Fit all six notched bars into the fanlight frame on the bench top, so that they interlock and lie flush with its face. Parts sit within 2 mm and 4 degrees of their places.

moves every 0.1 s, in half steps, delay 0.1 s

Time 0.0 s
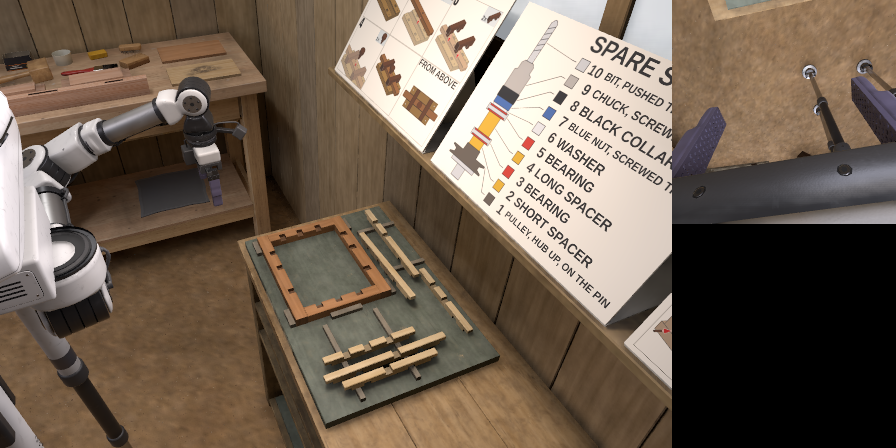C539 R426675500500600500543500410110e343650482

hold
B505502500
B516507500
B531514500
B543520500
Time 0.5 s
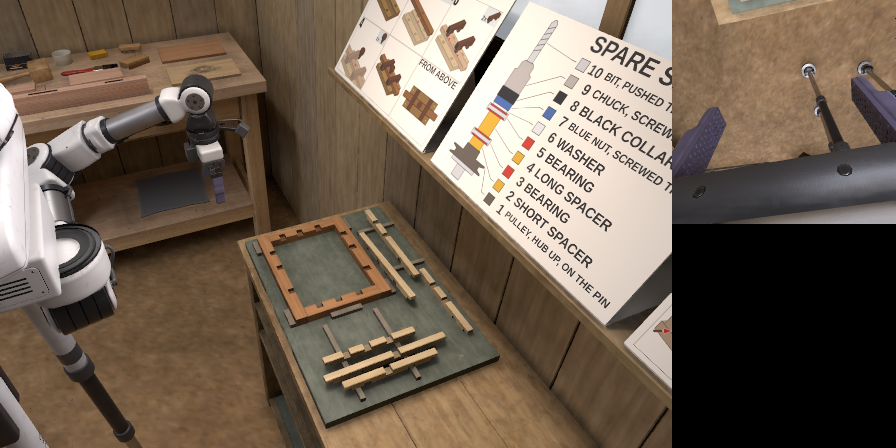C539 R430674505501600500543500410110e348650487

B548522500
B546521500
B537517500
B524511500
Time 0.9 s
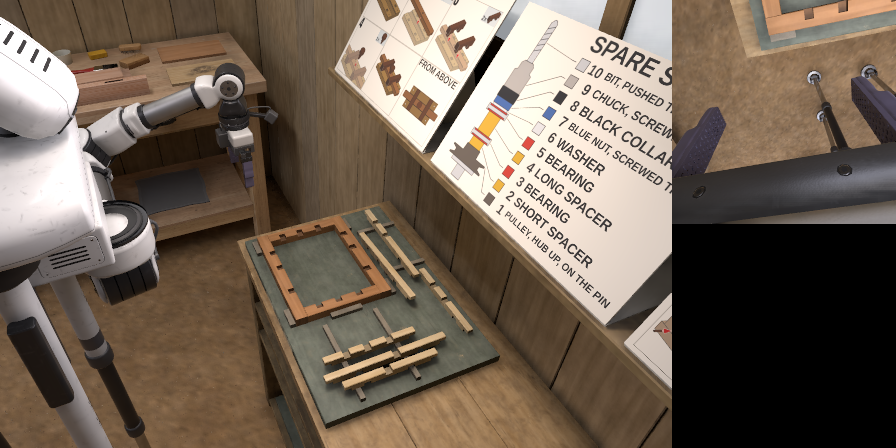C539 R444675522500600500543500410110e361650504

hold
hold
hold
hold
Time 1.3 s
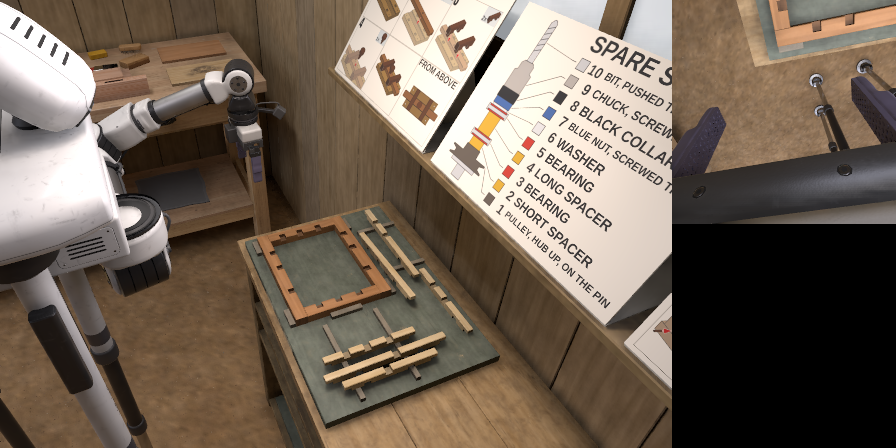C539 R445674523500600500543500410110e363650505

hold
hold
hold
R506496491e499478496
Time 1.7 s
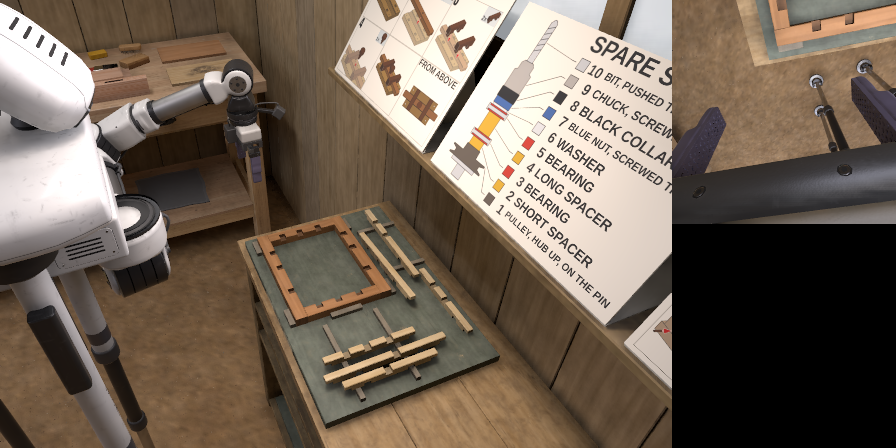C539 R445675523500600500543500410110e363650505

R518492480e499450489
R532484459500498500500e508424486
R547476438e524432494
R560470423500496500500e544446505
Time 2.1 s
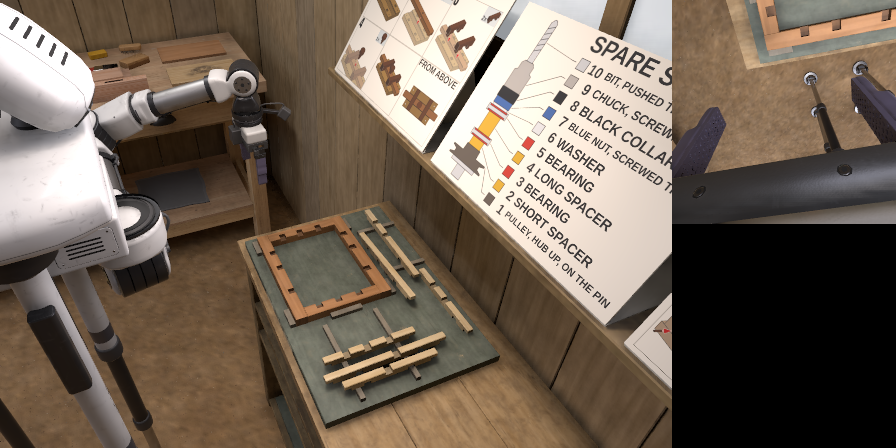C539 R452672515500600500544500410110e365637503

R568468414e557454511
R571466411500496500500
R571466409e576466516
R565468418500498500500e575472514
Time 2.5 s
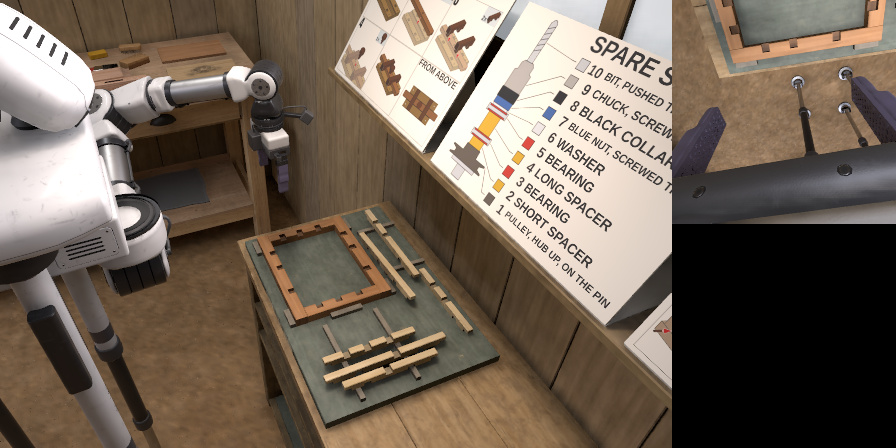C539 R466664496500600500546501411110e379628506

R555474432500498500500e563470504
R537480452
R523488469498498499500
R510494486
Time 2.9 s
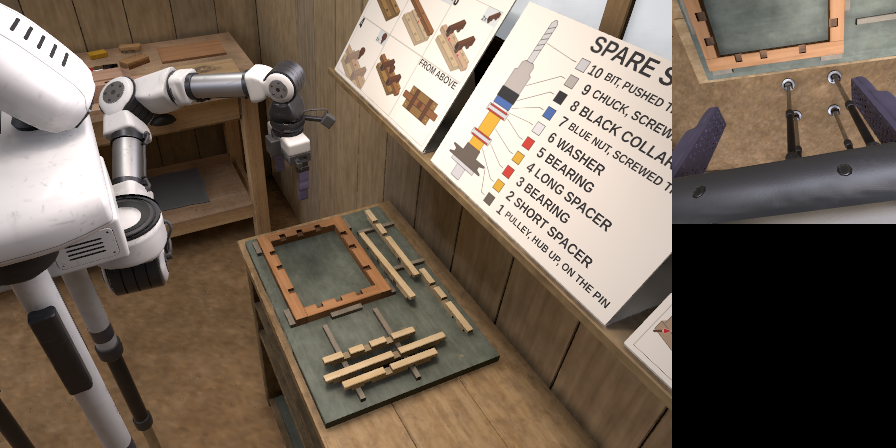C539 R475660485500600500548501412110e389623506

hold
R500500500
hold
R502502499500500500460
R508510494500500500460
R514520485500502500460
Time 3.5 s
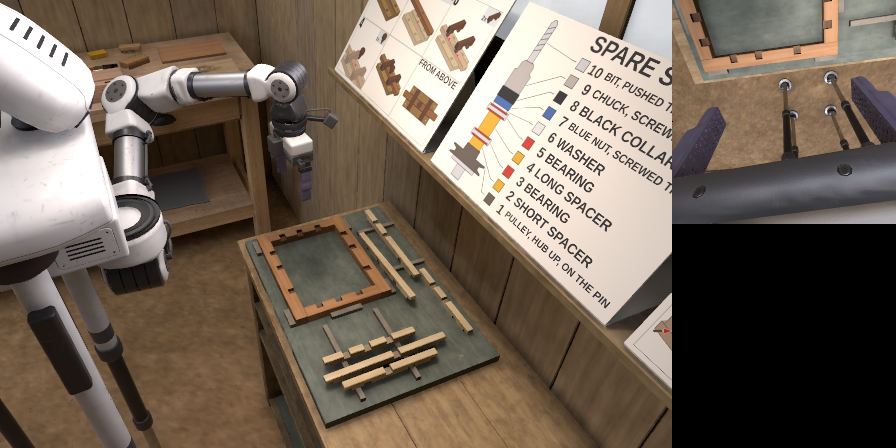C539 R476660484500600500548500412110e390623506

R527538470
R538554456501502498460e551522518
R550570445501504498460e572538525
R558580437500504500460e584534520
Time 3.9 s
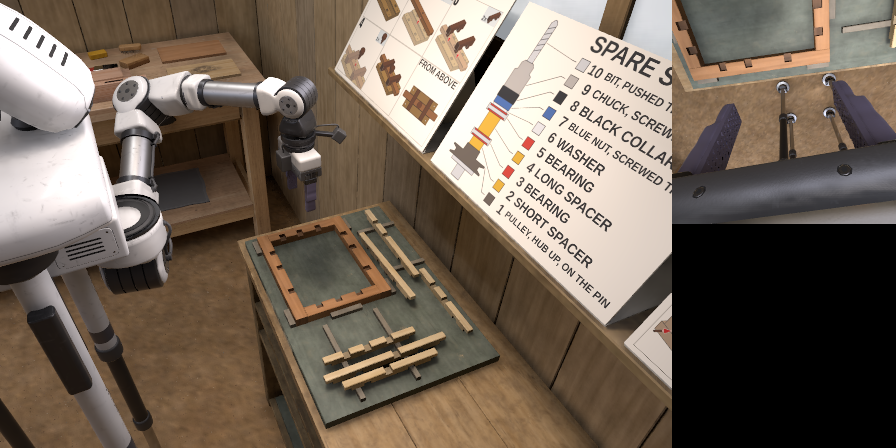C539 R482669477500600500547500411070e401627510

R561584433500504500460e589522509
R561582433500504500466e589516501
R559582433
R559582433499504498500
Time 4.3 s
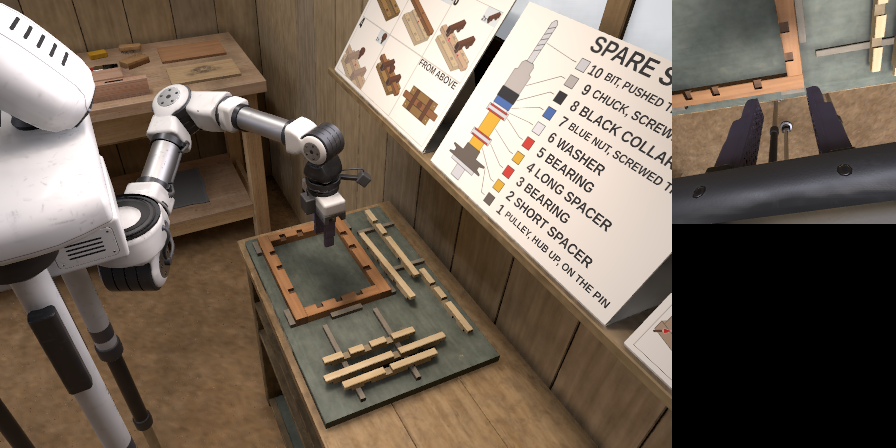C539 R495687463499600500544501410027e420631510

R559582433499504498500
R559582433501504498500
R561582433501504498500
R560582435
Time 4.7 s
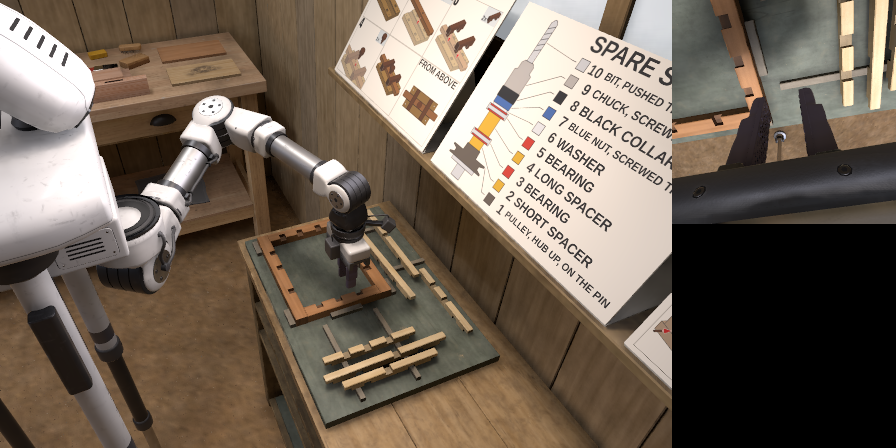C539 R507705449500600501542501409027e441638506

R555574442500502500500
R546564450500504500500
R532546465
R520528478
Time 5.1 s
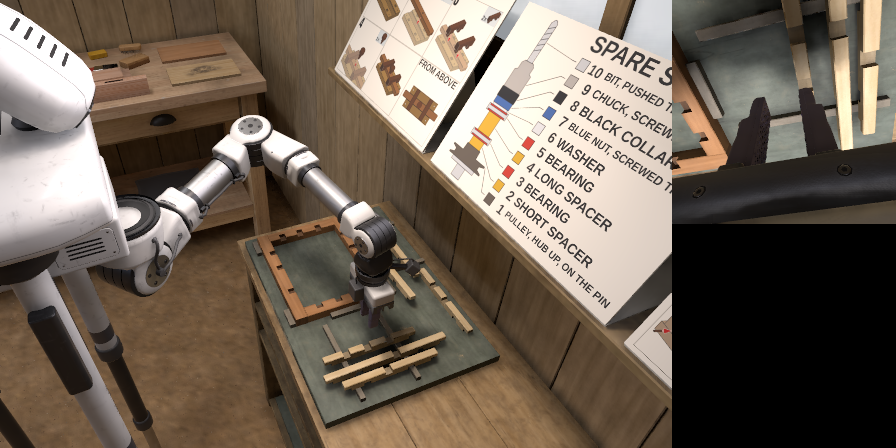C539 R518720437499600501539501408027e457645500

R509512490
R503502497
hold
hold
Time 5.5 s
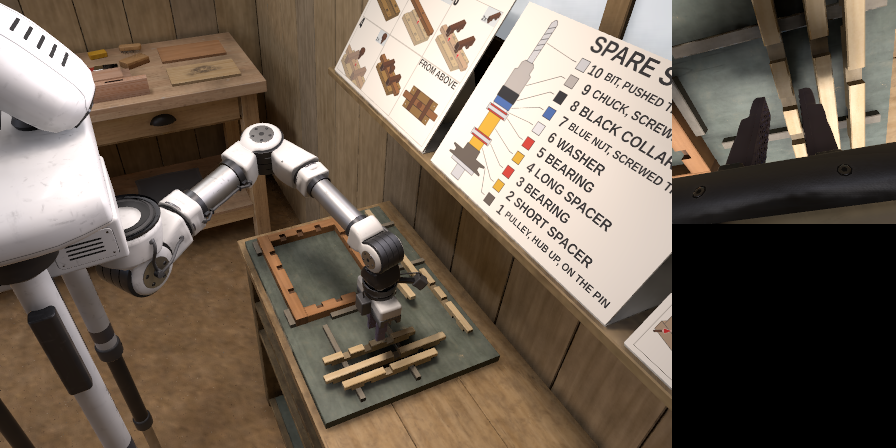C539 R520722435500600500539501408027e458646499

R499516502498500499500
R499534502
R500546500
R500548500
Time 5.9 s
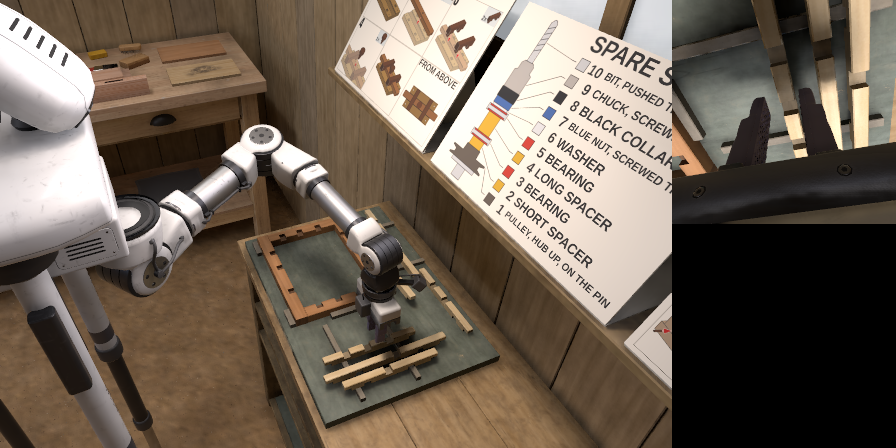C539 R520727435500600500539500408027e459650499

R500538500
R500524500
R500510500
hold
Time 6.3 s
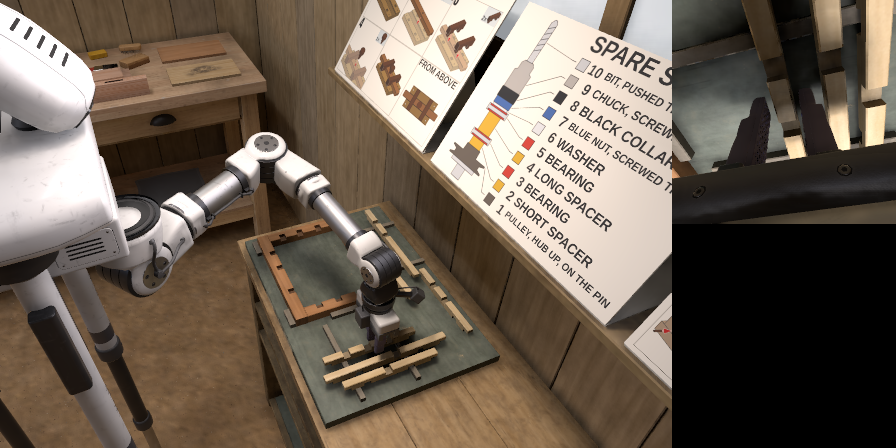C539 R520734435500600500539500408027e459653499

hold
R500500500500500500473
hold
hold
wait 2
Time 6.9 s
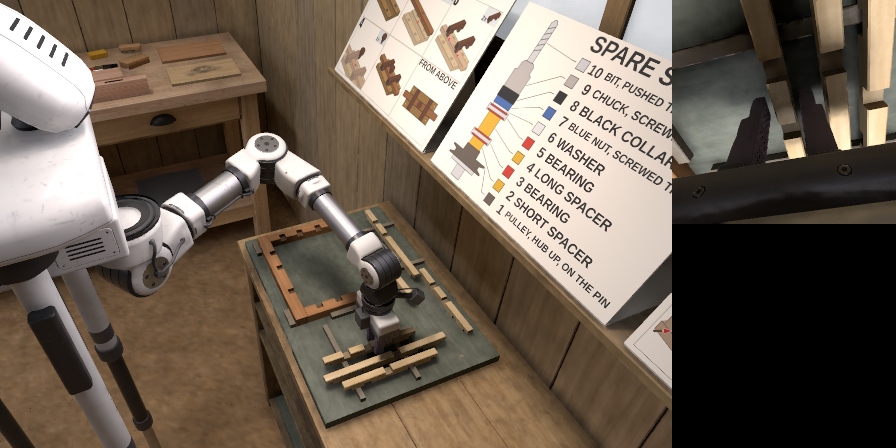C539 R520734435500600500539500408016e459653499

hold
hold
hold
R500484500
R500468500
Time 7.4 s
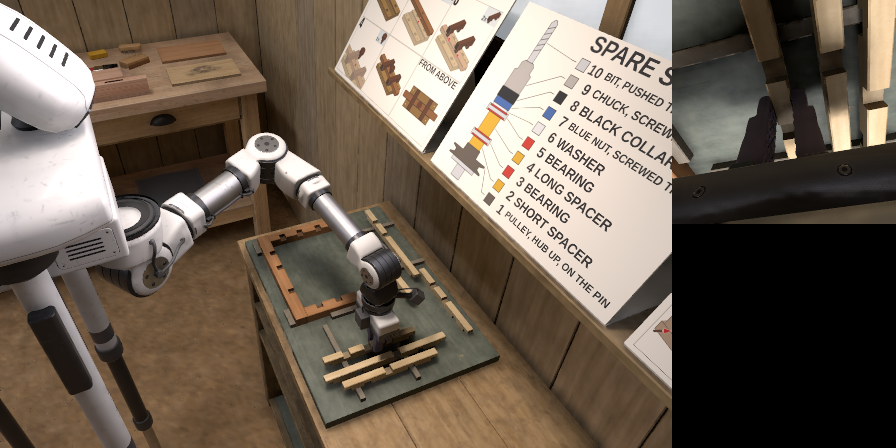C539 R520733435500600500539500408015e459652499

R499454502
R499452504
R492464516498500499500
R485480535
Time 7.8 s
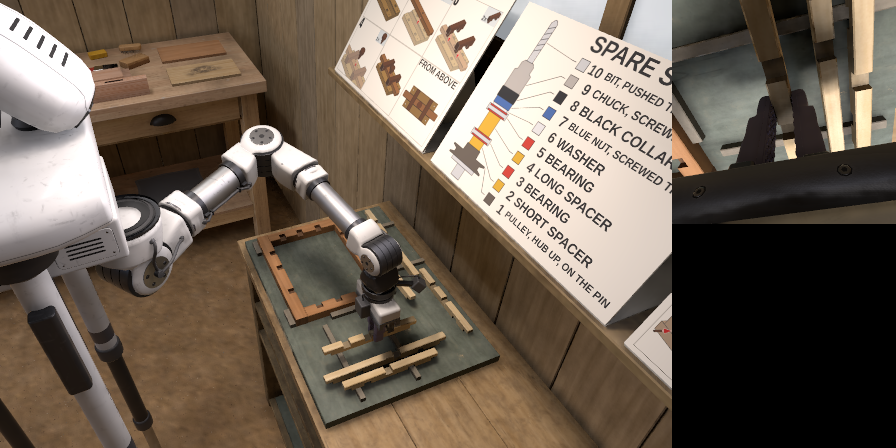C539 R519724436500600499539499408015e456647500

R474492561496500499500
R466498582496500499500
R458500597496500499500
R454500604
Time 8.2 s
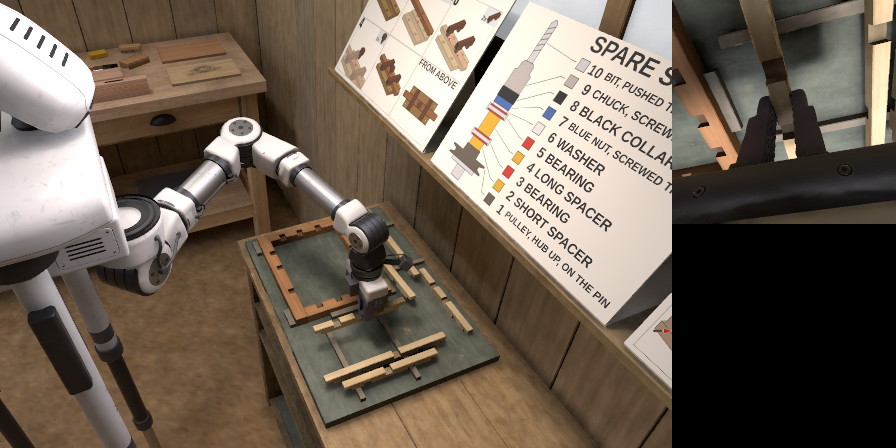C539 R512723453501600497539496408015e441647509

R453500608499500498500
R454500606497500497500
R457502600
R461506593498500499500
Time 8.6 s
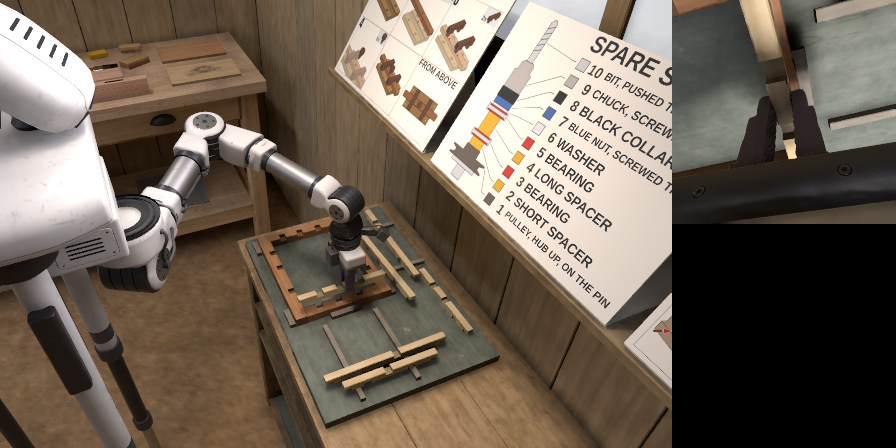C539 R503723475503600494539494408015e419648515

R469518572
R479528548
R490528524500500500500
R496520509
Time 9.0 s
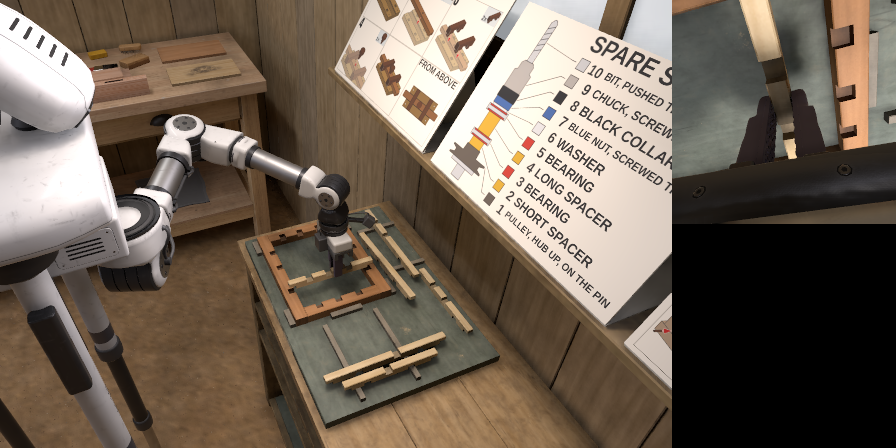C539 R498728487503600494539493408015e411651517

R500512500
hold
hold
hold
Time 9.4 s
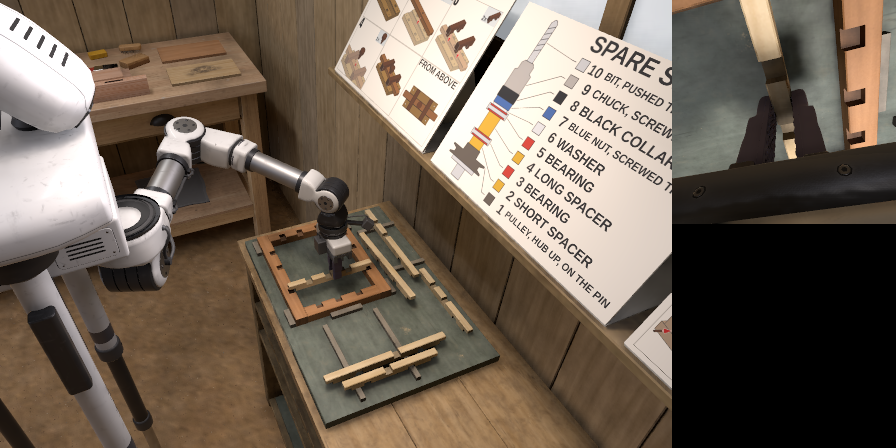C539 R498729487503600494539493408015e411652517

hold
R501502502
R501508502
R502512501
R500512500
R498512499
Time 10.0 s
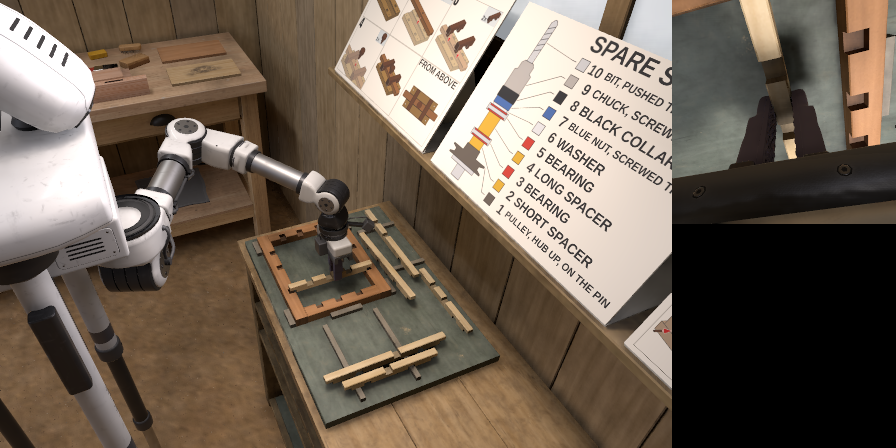C539 R498731487504600494539493408015e411653517

R496510499
R498512499
R500512500
R502508501
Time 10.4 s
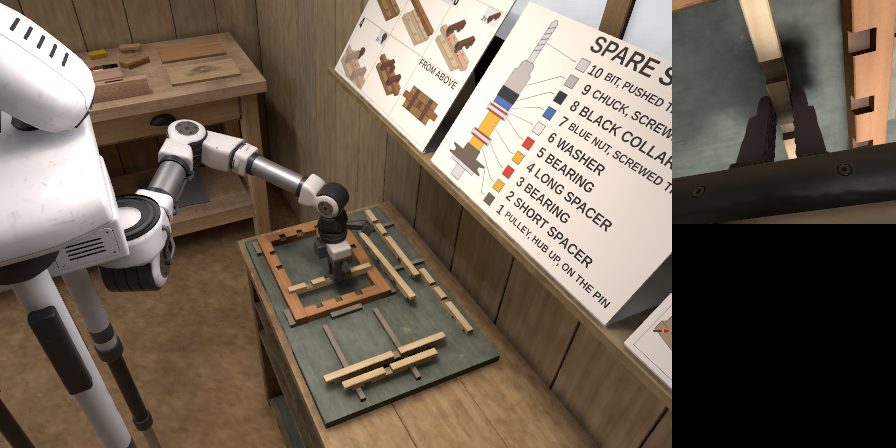C539 R498734487503600494539493408015e412654517

R503502503
R503502505
R500504506
R498504508
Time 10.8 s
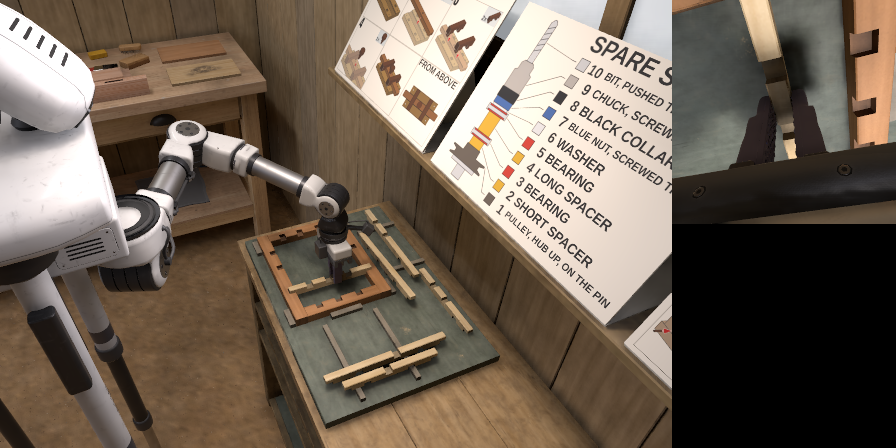C539 R498734487503600493539493408015e412654517

R497504510
R496504507504500501500
R496504507508500502500
R497506503509500504500
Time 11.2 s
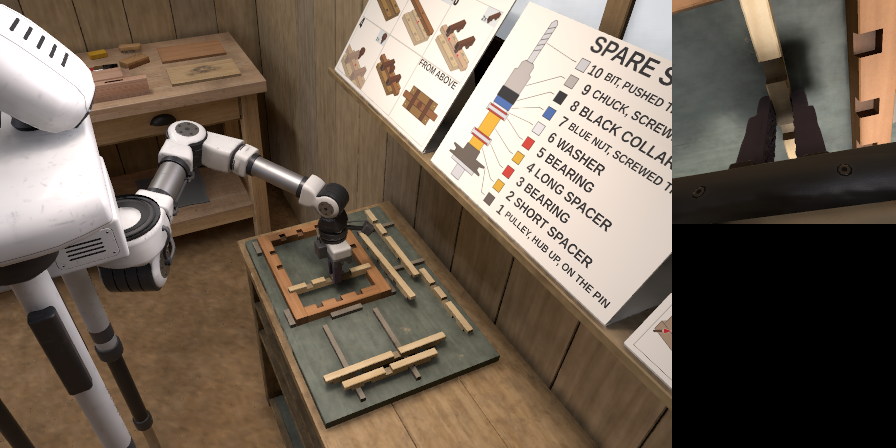C539 R498734488503600495539494408015e412654517

R498508501509500504500
R499510502507500504500
R500508500506500502500
R500506500
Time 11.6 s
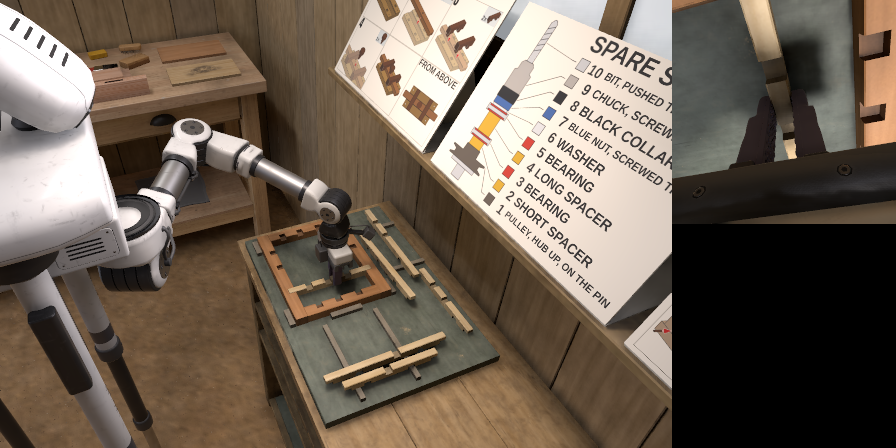C539 R498736488501600500540500408015e415653516

hold
hold
R500502500500500500511
hold
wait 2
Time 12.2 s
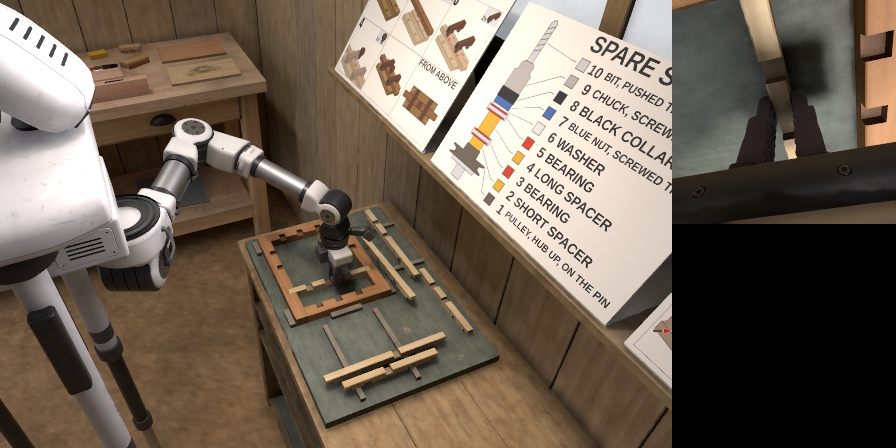C539 R498736488501600500540500408026e415653516

hold
hold
R500480500
R502458501
R503440505500494500500
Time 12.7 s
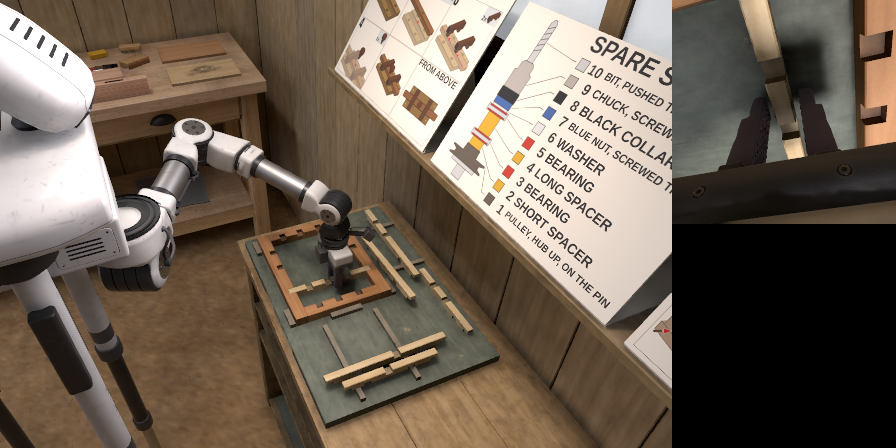C539 R498734488501600501540500408026e415650516

R508438510500488500500
R521454522500474500500
R535476532500458500500
R548492544500444500500
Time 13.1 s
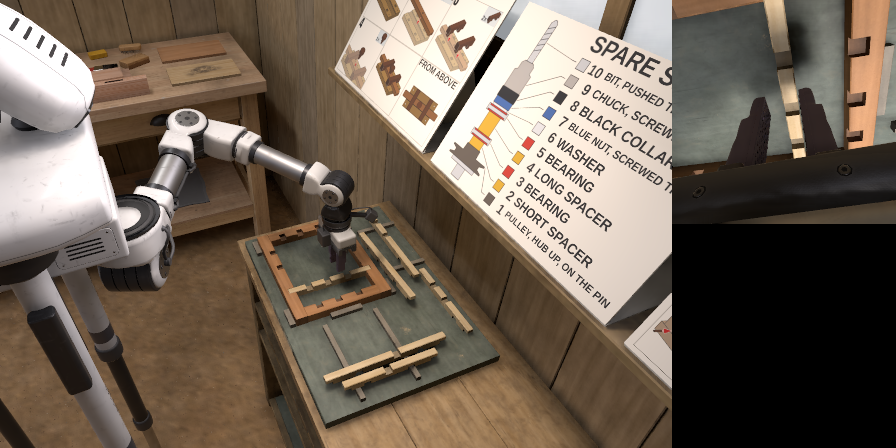C539 R501723491501600500552500415026e416646515

R557498552500434500500
R558502555500428500500
R558502555500426500500
R560500555500426500500
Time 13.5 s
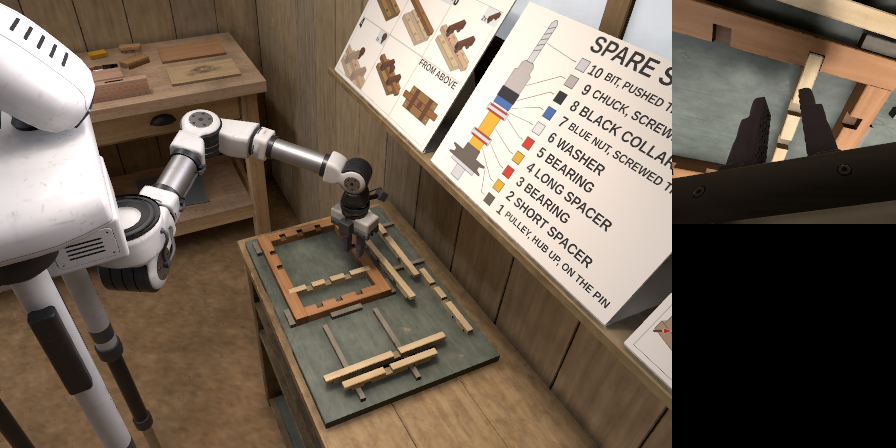C539 R513722502500600500586500449026e426647514

R560500555501428498500
R559502557502428499500
R558502555502428501500
R553500549500434500500
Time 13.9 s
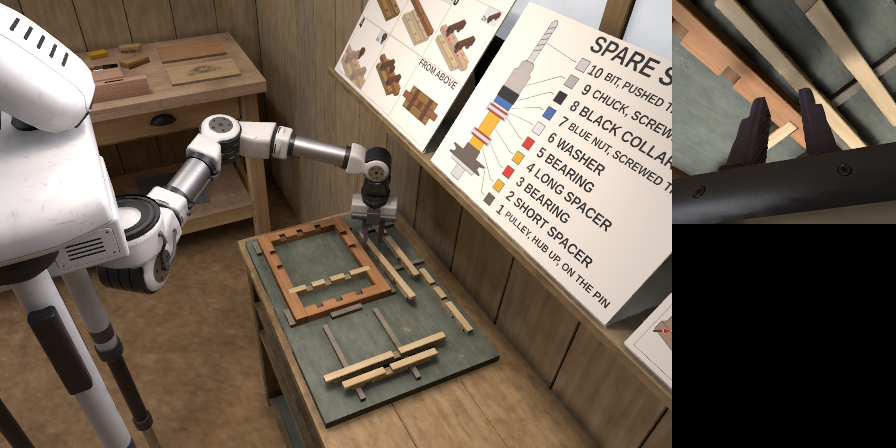C539 R525722513500600500600500501026e438649511

R547500543502444499500
R533500531502460499500
R520500518501476498500
R508502508501490498500
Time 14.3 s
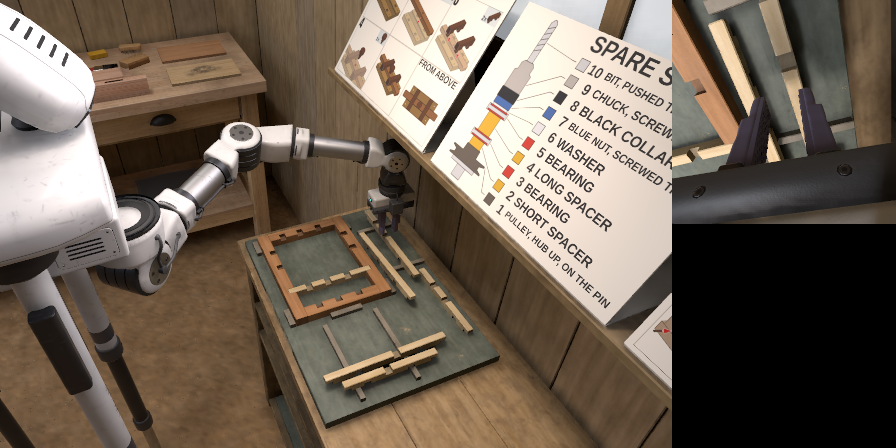C539 R534722521500600500593500537026e446651507

R503500503
R500500500502500501500
hold
R500500500500500500500
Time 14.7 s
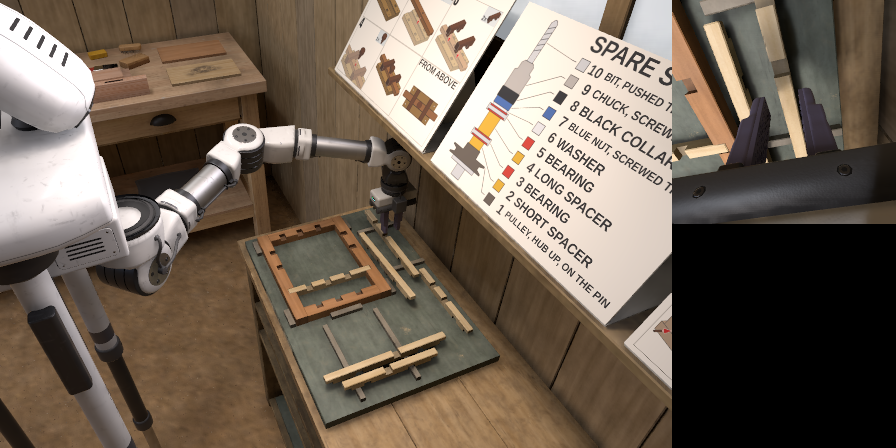C539 R535722522500600501592499540026e446651507

R500502500
R502516499498500499500
R503532497498500501500
R503544497
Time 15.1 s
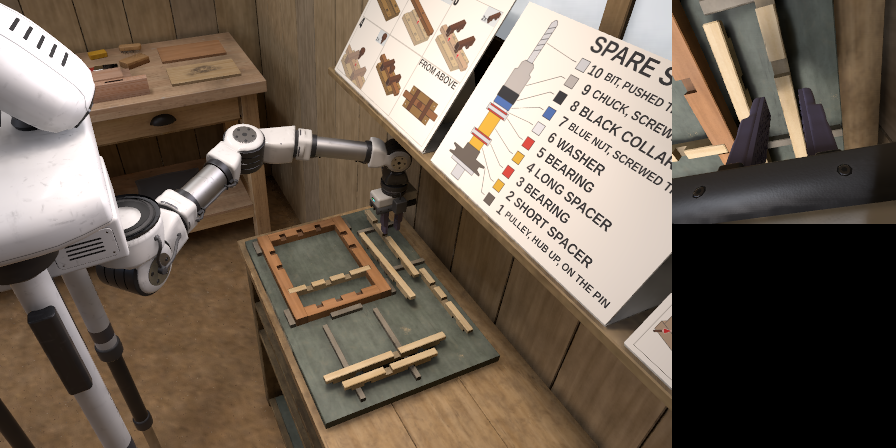C539 R535724522500600500592500540026e447653507

R501548498
R500538500
R500524500
hold
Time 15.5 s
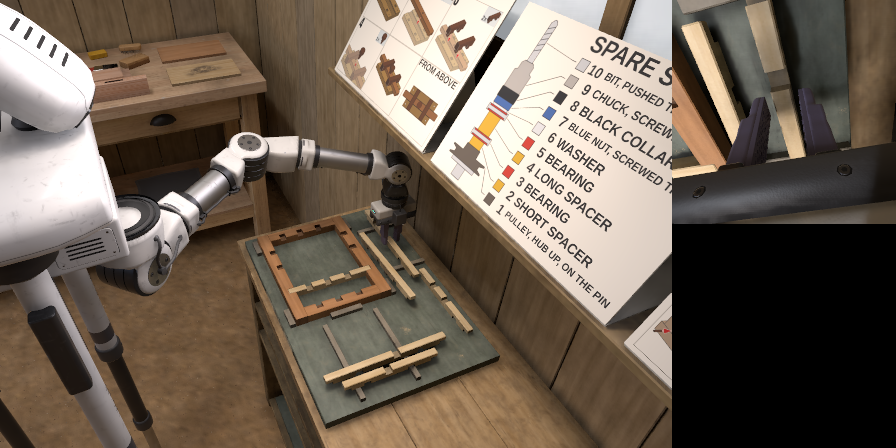C539 R535733522500600500592500540026e448657507

R500504500
hold
R500500500500500500474
hold
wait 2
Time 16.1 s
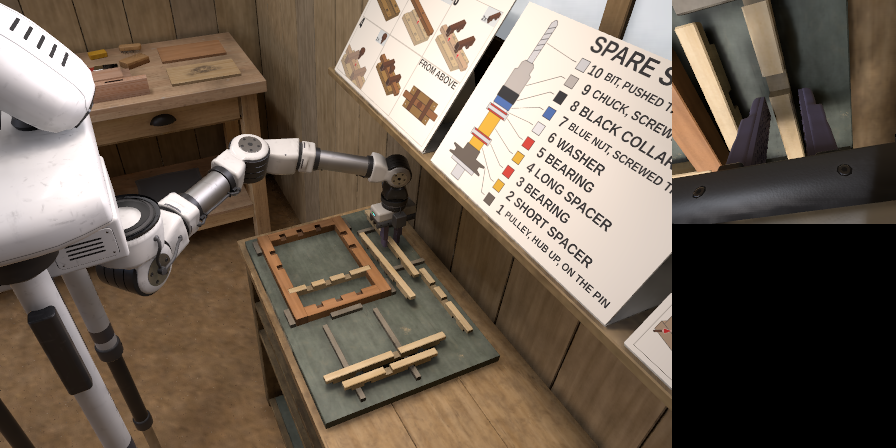C539 R535734521500600500592500540026e448658507

hold
hold
hold
hold
R500484500
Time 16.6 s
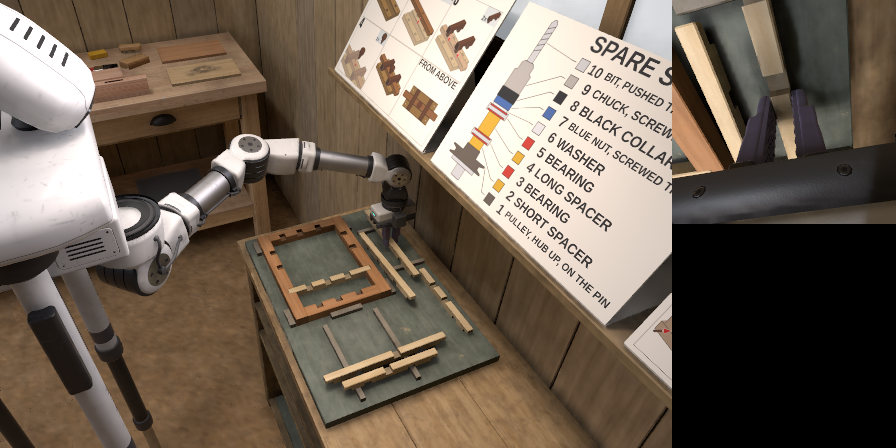C539 R535734521500600500592500540016e448658507

R500468500
R498454499
R494452498
R479462492499500502500
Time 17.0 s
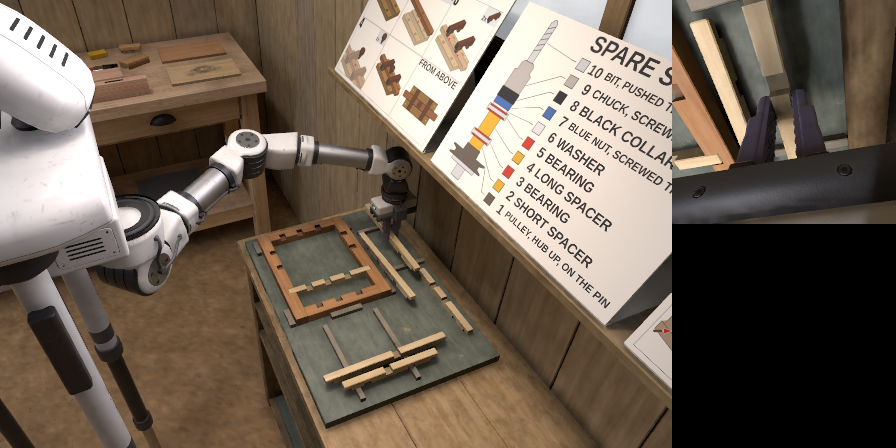C539 R535725521500600500592500540016e446653507

R457480482
R427492470499500504500
R401498459
R385498451497500503500
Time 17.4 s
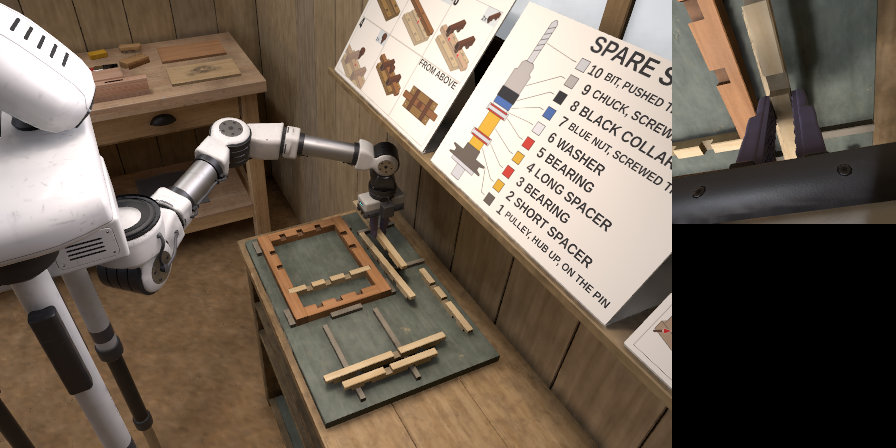C539 R521723516498600500592502540016e433647512

R376498445497500503500
R372498444497500503500
R372500446497500503500
R379502449498500506500
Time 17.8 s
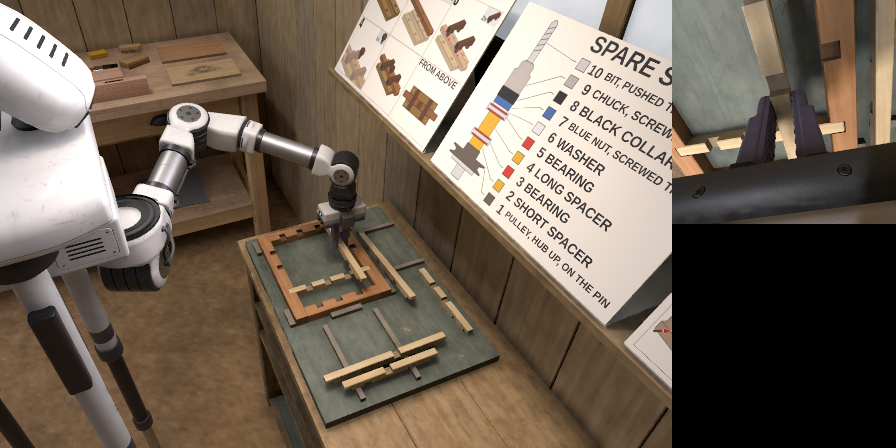C539 R494723504496600499592504540016e409641515

R390506453
R415518461
R441528474498500501500
R470530488
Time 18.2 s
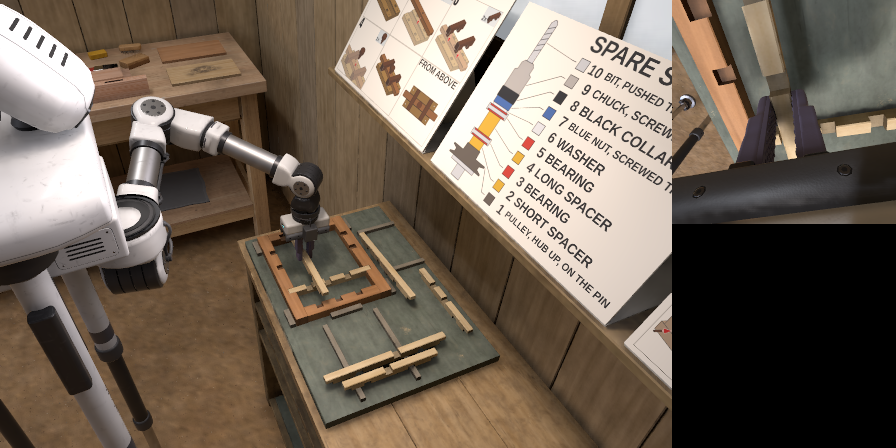C539 R475726496494600498592506540016e395638513

R489524495
hold
hold
R500500500
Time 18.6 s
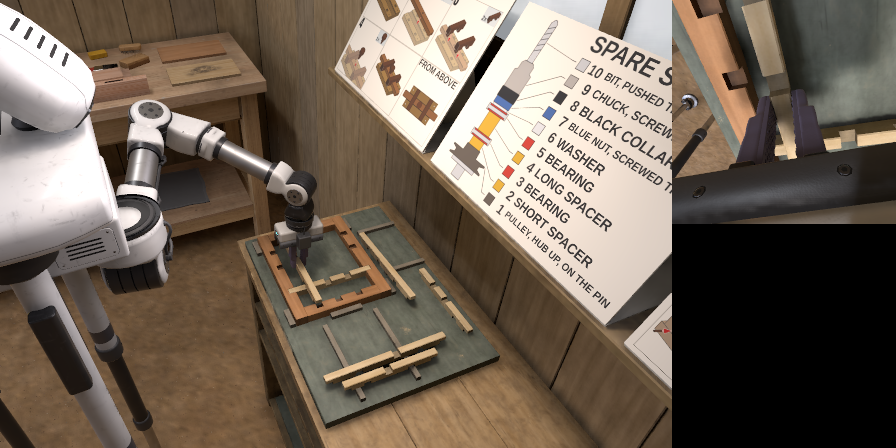C539 R474729496494600498592507540016e394640514

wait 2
R499504502
R501508502499500502500
R501512502
R500512500
